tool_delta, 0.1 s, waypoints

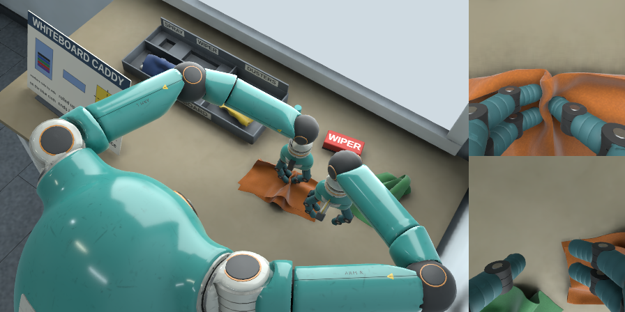R 261 1164 553, 0 100 -1, -87 0 50, 37, tips 0 -28 146, 12 27 146, -12 27 147. L 195 1245 707, -1 100 0, 87 1 -50, 4, tips 0 10 146, 12 -12 147, -12 -10 147. Base. Camera 1264, 2 85 53, 100 -3 0

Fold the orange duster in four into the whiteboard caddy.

R500500500500500498501t500500500i500500500m500500500 L500499504500500499496t500500500i500506500m500505500 B500499500
